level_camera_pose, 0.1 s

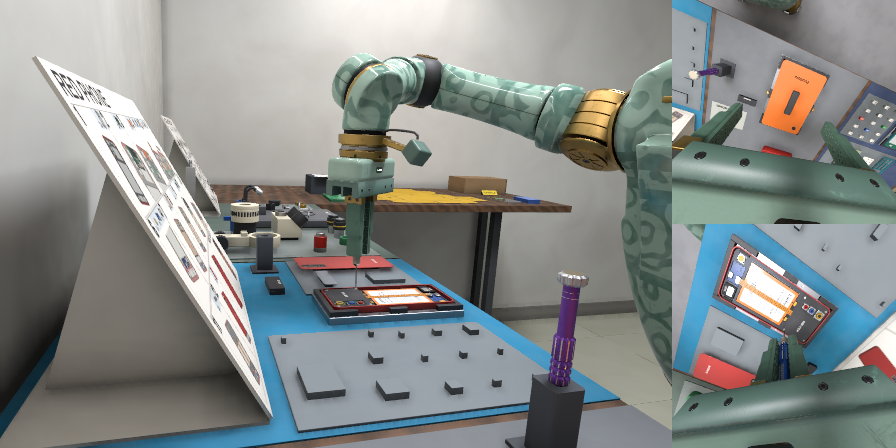R 38 143 636, 0 100 1, -50 0 -87, 13. L 232 -14 150, 0 100 0, 40 0 -91, 110. Base. Camera 221, 1 18 98, 100 -5 0
R509536409500600501450500413013 L558497287500600500540500409110 B500500500

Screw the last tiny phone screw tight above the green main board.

R509536409500600500414500448000
